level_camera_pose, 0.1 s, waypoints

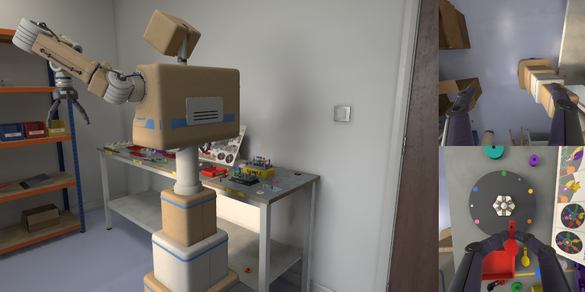R -97 380 1809, -6 98 19, 72 -9 69, 5, tips 0 -11 145, 0 10 146. L -623 122 1166, 0 100 0, 70 0 71, 126, tips 0 75 146, 0 -74 147. Base. Camera 501, 0 19 98, 100 1 0
R476595702494598519572491569005t500500500i500500500 L344530541500600500570500571126t500500500i500500500 B500500500

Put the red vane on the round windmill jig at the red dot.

R473599703495599516569492572000t500509495i500486493 L344530542
